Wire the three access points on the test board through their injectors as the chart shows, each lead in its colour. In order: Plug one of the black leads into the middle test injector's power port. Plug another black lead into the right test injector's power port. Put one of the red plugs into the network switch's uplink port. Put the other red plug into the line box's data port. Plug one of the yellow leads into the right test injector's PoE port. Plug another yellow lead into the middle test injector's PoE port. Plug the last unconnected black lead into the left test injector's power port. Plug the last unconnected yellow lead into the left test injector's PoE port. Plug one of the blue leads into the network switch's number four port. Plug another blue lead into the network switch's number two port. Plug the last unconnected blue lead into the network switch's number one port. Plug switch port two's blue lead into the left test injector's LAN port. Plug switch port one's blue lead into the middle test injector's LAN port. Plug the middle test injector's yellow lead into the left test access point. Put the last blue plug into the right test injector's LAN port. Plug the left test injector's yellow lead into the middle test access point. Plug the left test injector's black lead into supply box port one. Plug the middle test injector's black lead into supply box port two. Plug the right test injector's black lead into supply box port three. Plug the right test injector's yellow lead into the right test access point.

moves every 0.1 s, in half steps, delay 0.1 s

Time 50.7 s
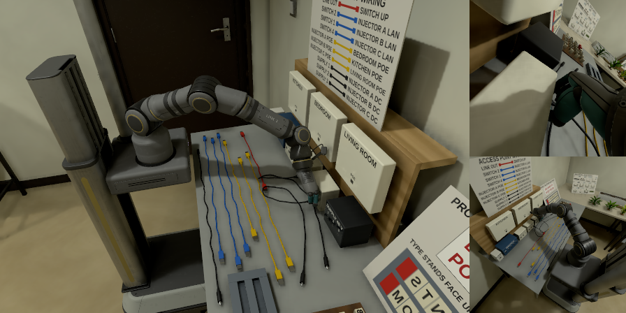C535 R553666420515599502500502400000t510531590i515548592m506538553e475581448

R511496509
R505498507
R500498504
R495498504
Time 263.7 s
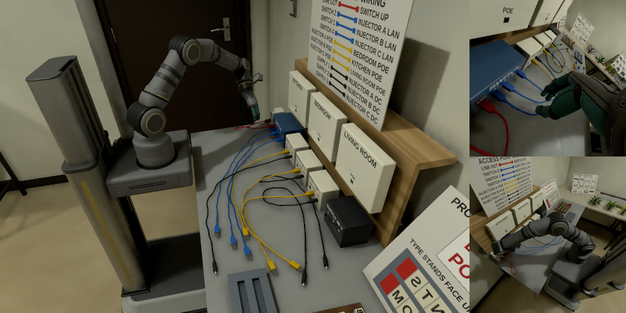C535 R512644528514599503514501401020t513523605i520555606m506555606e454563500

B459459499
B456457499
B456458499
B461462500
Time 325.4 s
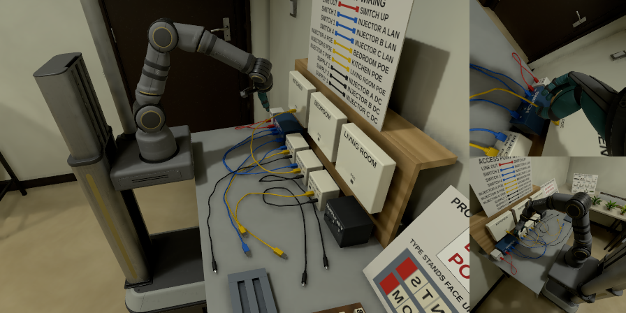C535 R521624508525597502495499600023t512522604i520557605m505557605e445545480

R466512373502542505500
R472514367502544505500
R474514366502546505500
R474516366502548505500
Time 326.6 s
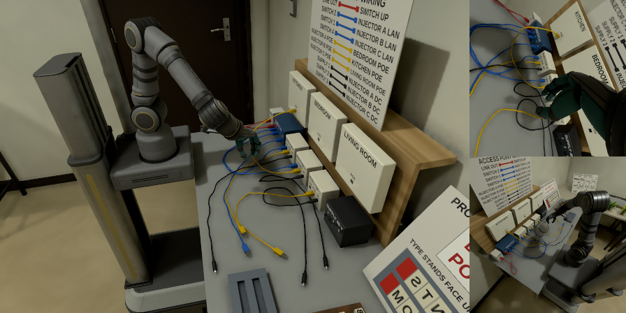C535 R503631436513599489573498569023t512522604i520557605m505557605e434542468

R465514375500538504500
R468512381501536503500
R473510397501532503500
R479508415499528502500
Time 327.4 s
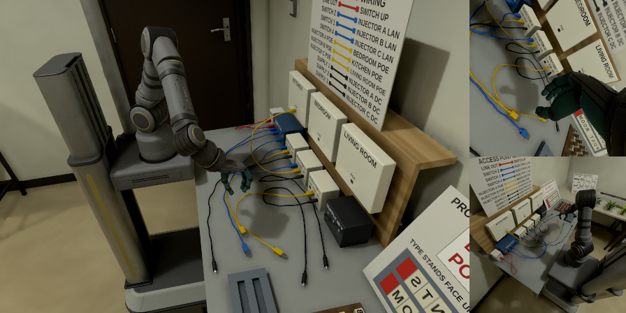C535 R494635404505599487592500539023t512522604i520557605m505557605e446547459

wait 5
R502500501
hold
hold
B500496500
B500483500
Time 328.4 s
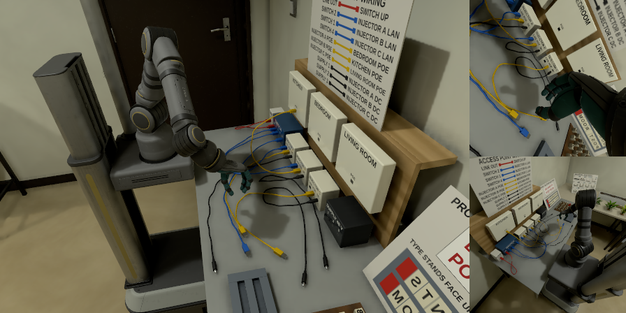C535 R494635404505599487592500539023t512522604i520557605m505557605e446547459

B500467500
B501457500
B501458500
B501469500
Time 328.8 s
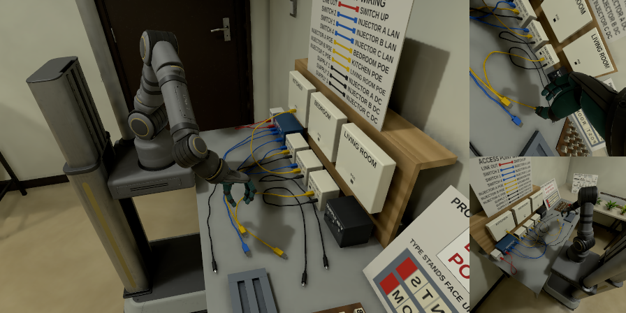C535 R496635390505599487592500539023t512522604i520557605m505557605e448547448

hold
hold
hold
hold
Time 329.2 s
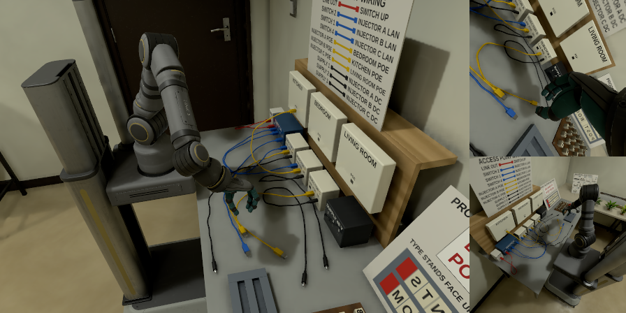C535 R497635385505599487592500539023t512522604i520557605m505557605e449547441

hold
hold
hold
R500506500
R500514500
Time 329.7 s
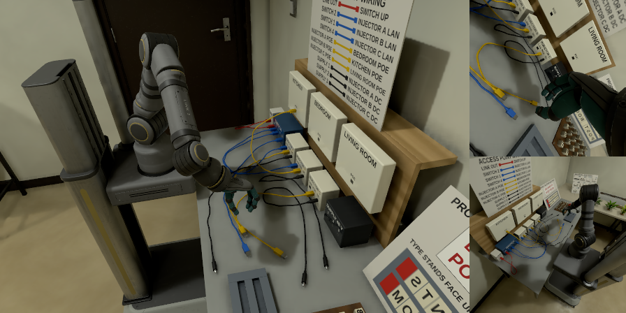C535 R497635385505599487592500539023t512522604i520557605m505557605e450547441

R500530500
R500546500
R500564500
R502576501
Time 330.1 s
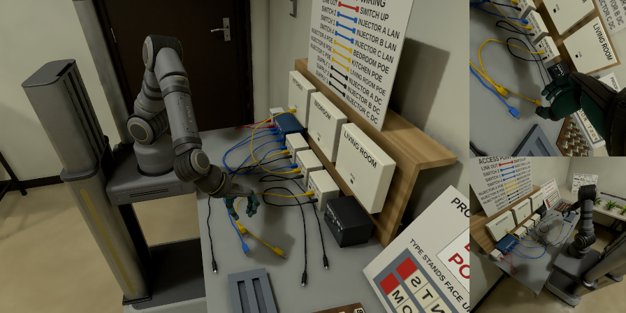C535 R497641385505599487592500539023t512522604i520557605m505557605e452548439

R500574500
R499564502
R499544502
R500528500
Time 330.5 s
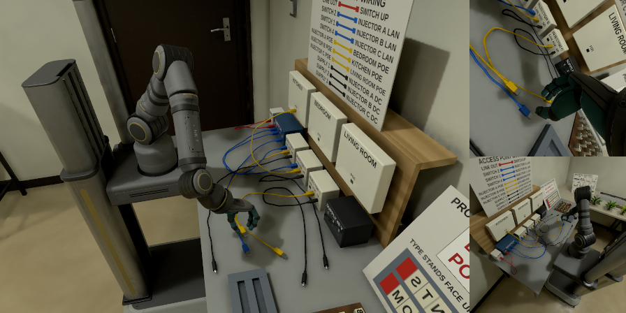C535 R497654385505599487592500539023t512522604i520557605m505557605e458554435

hold
R500504500
hold
hold
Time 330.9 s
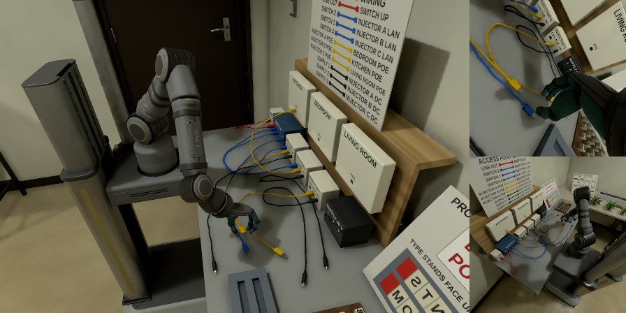C535 R497656385505599487592500539023t512522604i520557605m505557605e460555433

hold
R501504498500502500500
R501510498
R502522497500502500500
R503532495500502500500
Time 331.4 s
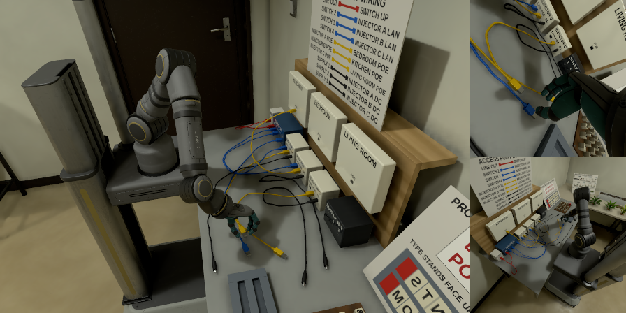C535 R497657385505599487593500538023t512522604i520557605m505557605e460556433

R501538494500504500500
R501538494
R501530494500504500500
R502520497
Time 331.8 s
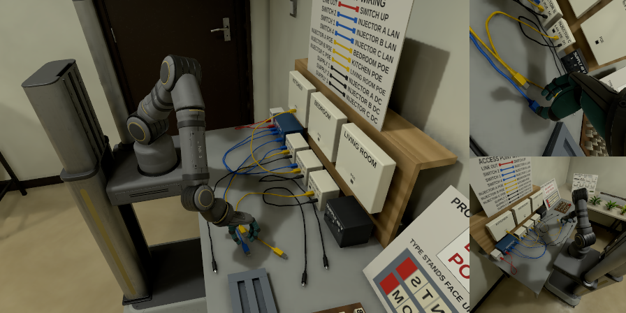C535 R497664384505599487593500536023t512522604i520557605m505557605e463559430

R501510498
hold
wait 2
R500502500
R500504500
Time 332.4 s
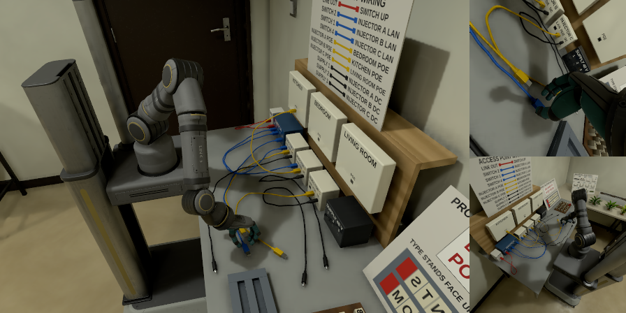C535 R497666383505599487594500535023t512522604i520557605m505557605e464561429

R500508500
R502510501
R502510501
R500510500
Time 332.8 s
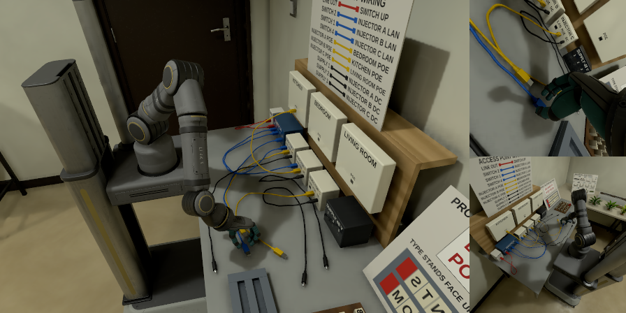C535 R497667383505599487594500535023t512522604i520557605m505557605e465562428

R500510500
R500512500
hold
R502504501
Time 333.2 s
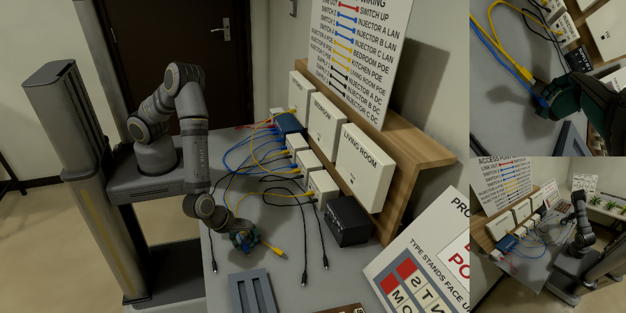C535 R497669383505599487594500535023t512522604i520557605m505557605e465563428

R502500501499500497500
hold
R500500500
hold
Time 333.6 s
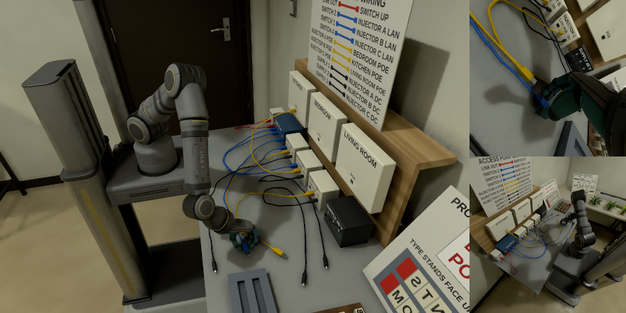C535 R497670383506599487594499535023t512522604i520557605m505557605e465563427

Rt501504500i500496500m500495500
hold
Ri500496500m500495500
Rt500503500i500496500m500495499
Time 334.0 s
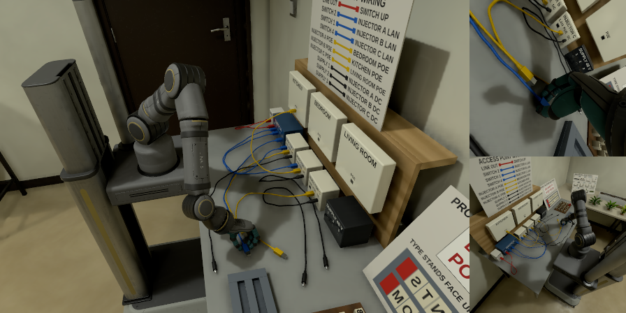C535 R497670383506599487594499535016t513525604i520554605m505553605e465563427

Rt500503500i500496500m500495500
Ri500496500m500495500
Rt500498500i500495500m500501500
Rt500502500i500499500m500498499
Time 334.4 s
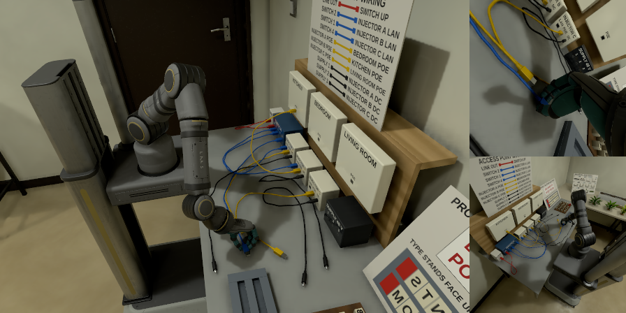C535 R497670383506599487594499535012t513525604i520550605m505549606e465563427

Rt500507498i499499499m500497498
Rt501511498i499498499m500495498
Rt501509498
Ri500496499
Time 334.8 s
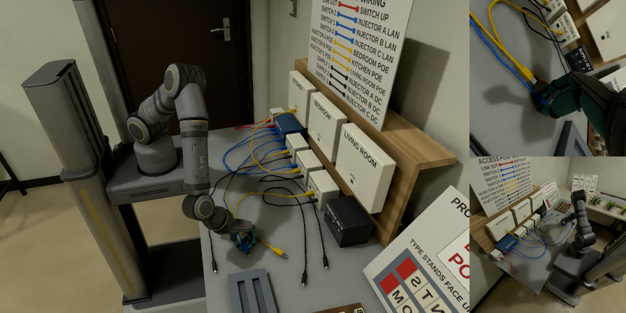C535 R497670383506599487594499535011t513526604i520550605m506549605e465563427

Rm499495498
hold
Ri499497499
hold
R500498500t501513496i499495498m500493497
R500492500t501517494i499492497m500491496
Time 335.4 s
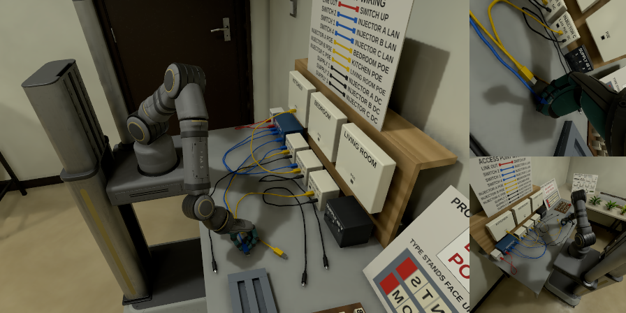C535 R497670383506599487594499535011t513526605i520550605m505549605e465563427

R502482501500496500500
R503468502500494500500t501518493m499491496
R507452508499488502500
R512440516499480502500
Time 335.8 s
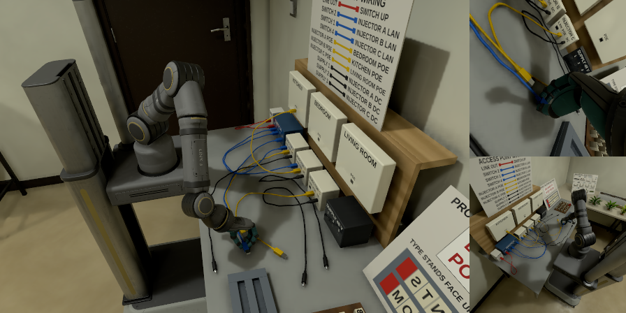C535 R497667383506599487593499537009t513527604i520549605m506549605e465562428

R522436531502468501500
R533440544502460501500
R543450559502452501500
R550466570500448500500
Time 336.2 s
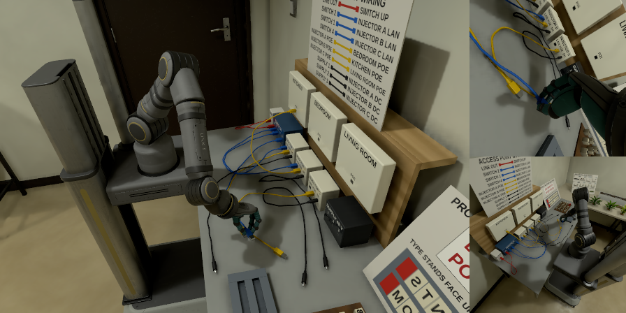C535 R501656388508599488585500552009t513527604i520549605m505549605e462557433

R554482579500448500500
R557492583500448500500
R559498583502448501500
R559500583502446501500
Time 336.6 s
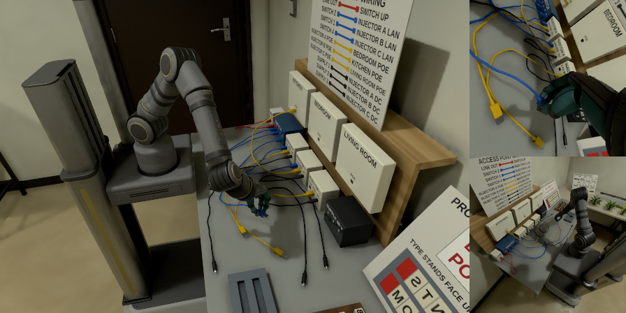C535 R511652402511599491564500577009t513527604i520549605m505549605e463556438

R560500582503448499500
R562500581501448498500
R562502578501448498500
R562506577500448500500
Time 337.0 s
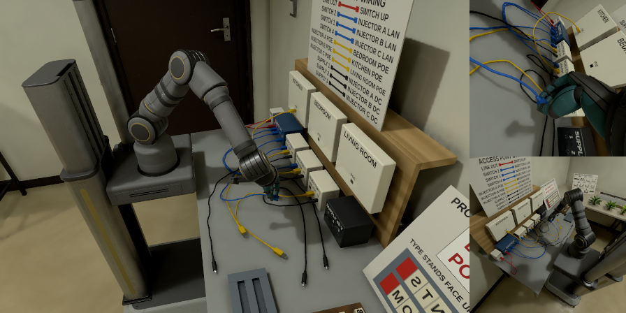C535 R522652416513599496535499594009t513527604i520549605m505549605e468559441

R559514570500450500500
R557522562500454500500
R549530548501460498500
R541534532501468498500
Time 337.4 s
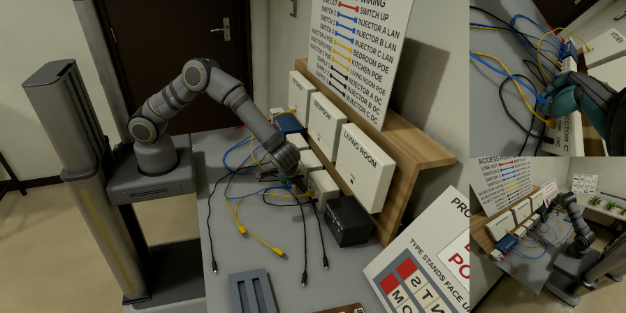C535 R533654430514599500504500600009t513527604i520549605m505549605e475566444

R535536520501476498500
R528534511500482500500
R522528506500486500500
R515518502
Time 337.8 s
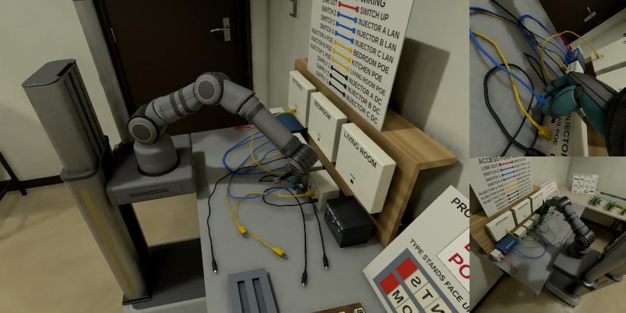C535 R540660434514599503486499599009t513527604i520549605m505549605e482576443

R507510499
R503504499
Rt502517494i498491497m500490496
hold
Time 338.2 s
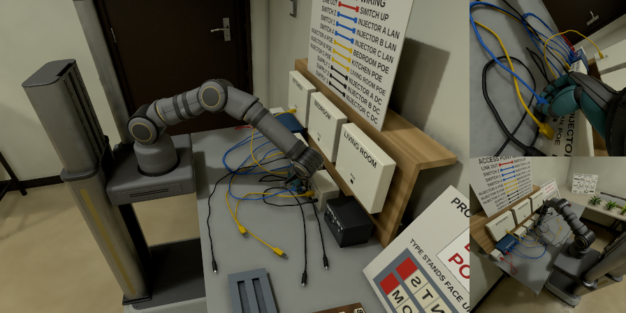C535 R541663435513599503483499598009t513527604i520549605m505549605e483580443

hold
R500498500500498500500
Rt502516495i499492497m499491496
R503500502t501513496i499493498m499492497
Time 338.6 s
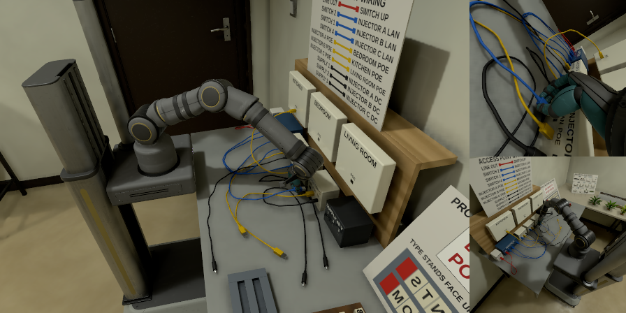C535 R542663435514599503483499598009t513527604i520549605m506549606e483580443

R508500502500496500500t501512496i499494498m499493497
R510500503500494500500t501511497i499495498
R511498501i499496498m499494497
R508498502t501510497
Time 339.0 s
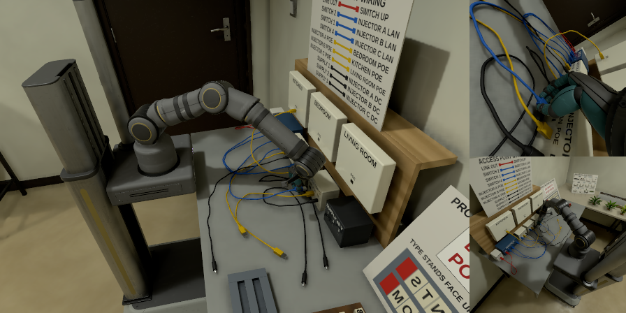C535 R543663435513599504480499598010t513527604i520549605m506549606e484581442

R509498500500498500500i499496499
R508500502t501510497m499495498
R509500500i499496499
R508498502t500509498
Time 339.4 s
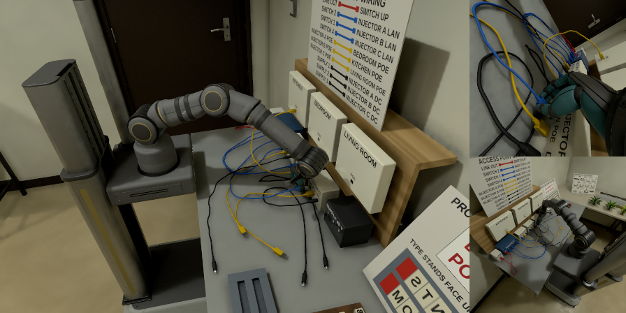C535 R544663435513599504479499598010t514526604i520550605m506548606e484583442

R508498502
R506500501
R506500501
R507498499
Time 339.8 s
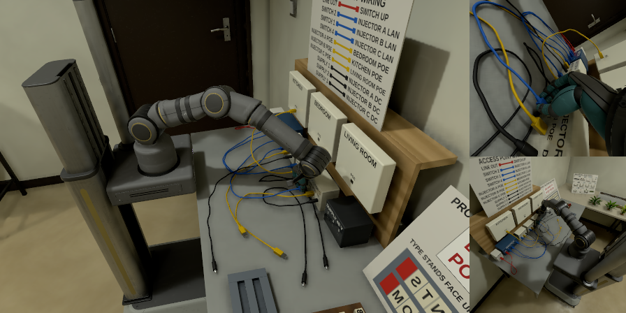C535 R546663436513599504479499598010t513526605i520550605m505549606e485585442

R508498502
R508500502
R508500502
R500500500
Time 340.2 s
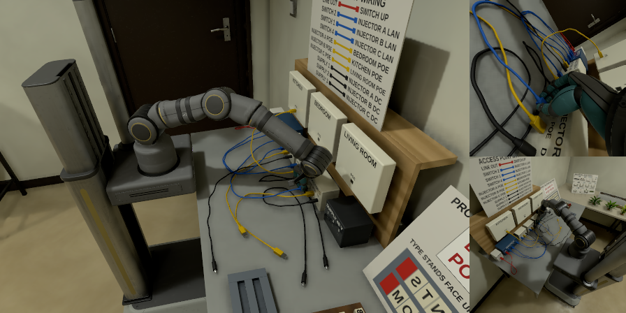C535 R547663436513599504478499598009t514527605i520549605m505548606e485586442

hold
R498500499
hold
hold
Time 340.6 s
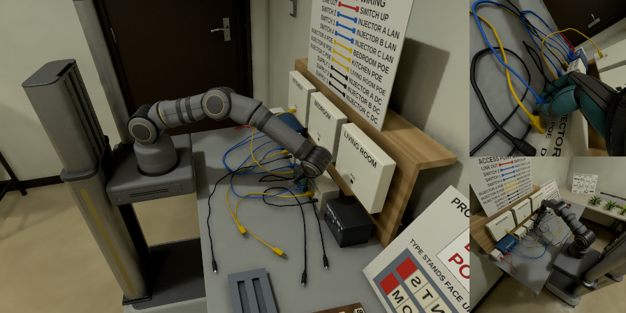C535 R547663436513599504479499598010t514526605i520550605m505548606e485586442

hold
Rt499513496i499494498m500494497
Rt501526489i498488495m499487493
R501500498t504538478i496481491m498481488
Rt505540475i496479490m498479487
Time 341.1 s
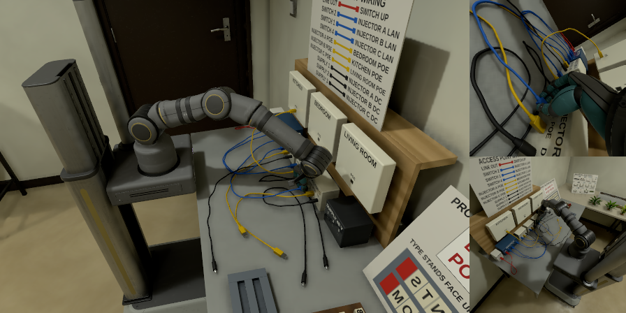C535 R547663436513599504479499598009t513527605i520549605m505548605e485586442

R501498498t505540474
R501498498t505539475m498477486
Ri494479490
R506500497m498476485
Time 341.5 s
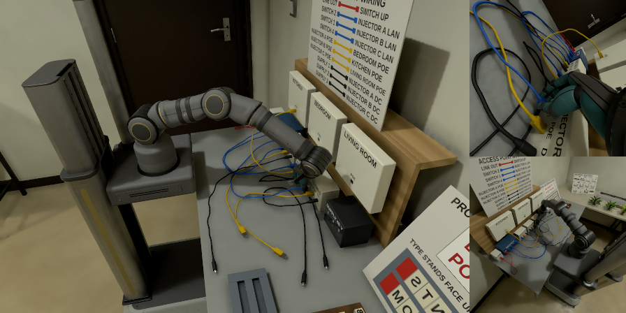C535 R546663436513599504478499598007t513530604i521549605m505549606e485586442

R510500499
R513498498
R514498499
R515500497
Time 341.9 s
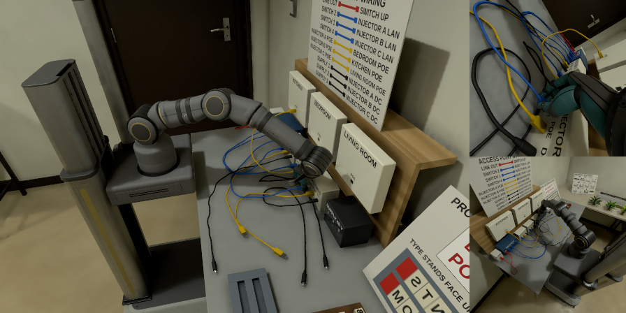C535 R547663436513599504478499598007t513530604i521549606m505549606e485587441

R515500497
R517500498
R520500497t505537476i494477488m498475484
R520500497498502499500
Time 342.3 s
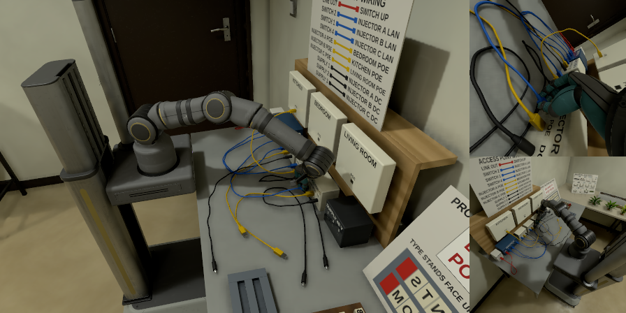C535 R548663436512599504478499598007t513530604i522549606m505550606e486588441

R522498498t506537476i494479489m498476486
R523500499
R522500498
R522500498
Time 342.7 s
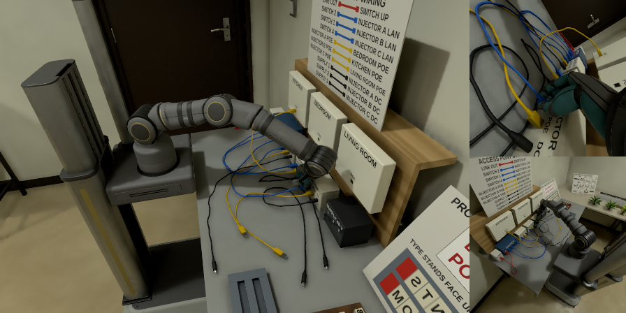C535 R549663435511599504478499597007t514531603i522549605m505550607e486591440

R524500498
hold
R504502500500500500500
R502502501499502497500
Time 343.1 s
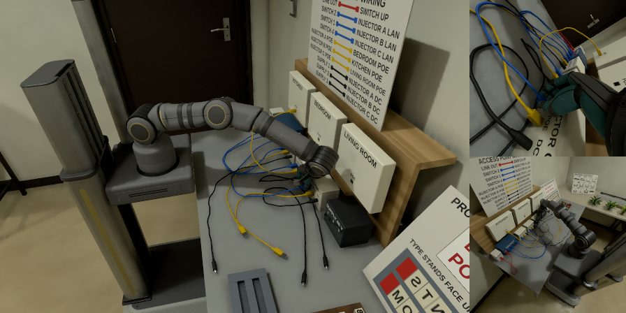C535 R549663435511599504477498597006t515532603i523551606m506552607e487593439

hold
hold
hold
hold
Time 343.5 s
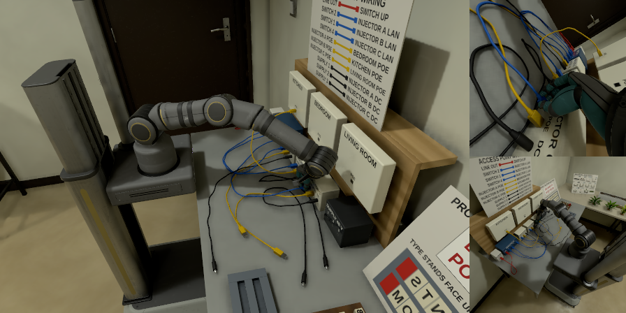C535 R549663435512599504478499597006t514532603i522550605m506551607e486590440

R502500501499502497500
R497500501
R496500500
hold
hold
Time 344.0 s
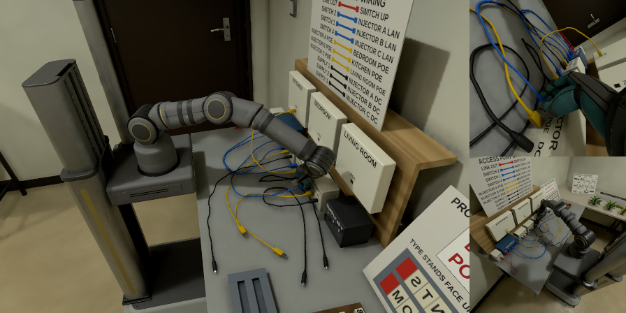C535 R549663435513599504478499598006t513531603i522549605m505551607e486588441

hold
Rt503521491i497489496m499487494
Rt501500500i501500500m500499500
Rt500499500i500501500m500501500
Rt501499500i500502500m500502500
Rt501499499i499502499m500502499
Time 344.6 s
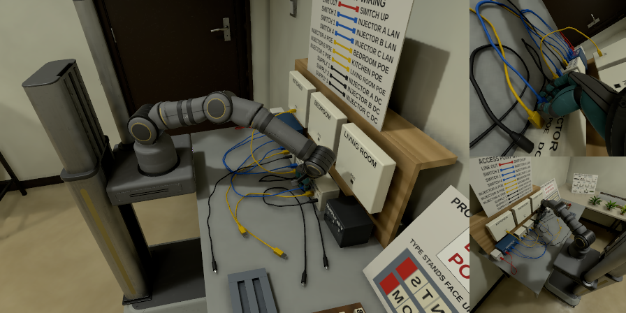C535 R548663435513599504478499598010t512528604i522550605m505552607e486588441

Rt501498499i500503499m500502499
Rt500495500i500506500m500505499
Ri499507501m500503499
Rt500497501i499503501m500501499
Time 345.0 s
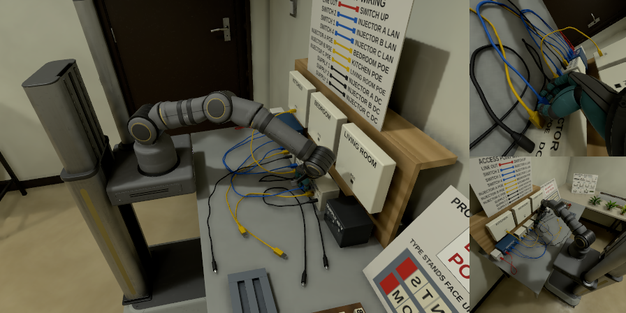C535 R548663435513599504478499598015t513526603i522554605m505555606e486588441

Ri499499500
Ri499498500
Rt500498501
Rm500499500
hold
Rt501498501
hold
R498496499
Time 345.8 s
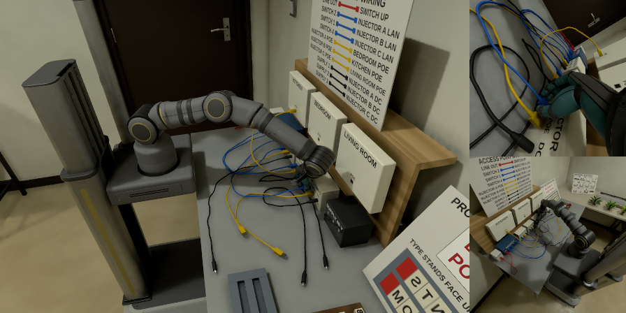C535 R548663435513599504478499598019t512524605i520556606m505555605e486588441

R497488498
R490474497500502500500t500498500
R481460496500506500500
R464444494498514499500t500500499
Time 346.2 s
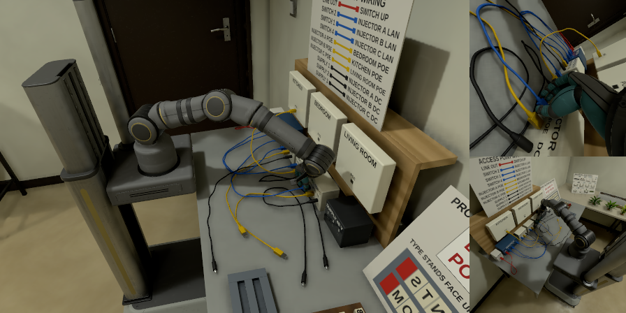C535 R548661435513599504479499598020t513523605i520556606m505555605e485586441

R449432489498522499500
R435430482499532497500
R426440472499542497500
R423462461499550497500
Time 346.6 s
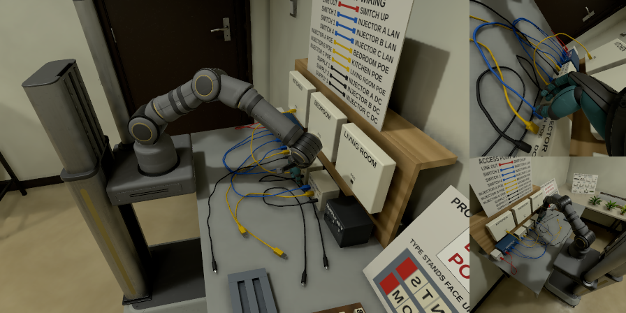C535 R540650433515599501491500600020t513523604i520556606m505555605e478570445

R424482452498556499500
R424498443498558499500
R426504440498560499500
R426508440499560497500
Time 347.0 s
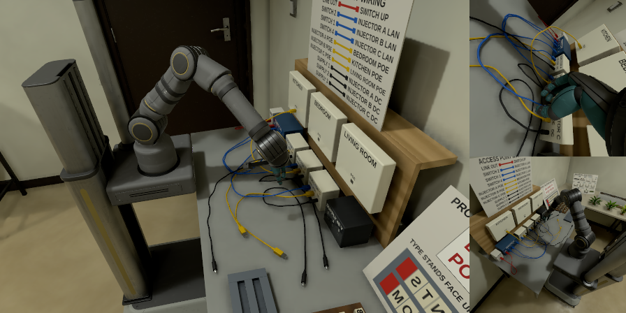C535 R526645425516599495525501597020t513523604i520556606m505555605e466556446

R428510441499560497500
R428510441497560496500
R429512442497560498500
R433520444497560498500
